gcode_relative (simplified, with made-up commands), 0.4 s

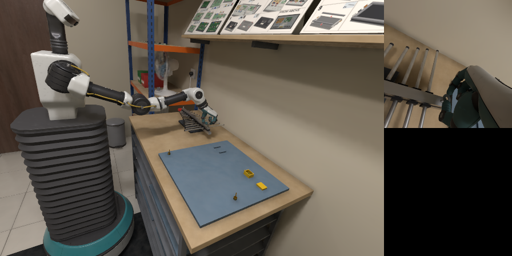R 739 -228 97, -1 -1 -100, 97 -25 0, 5, tips 18 32 107, 19 59 108, 7 45 64, -10 41 58, -22 41 52. Base. Camera 154 -1070 542, 44 79 -42, 89 -45 9

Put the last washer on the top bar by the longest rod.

G91 G1 X-0.7 Y0.2 Z-6.6 A0.7 B-0.7 C-0.5 S0.0
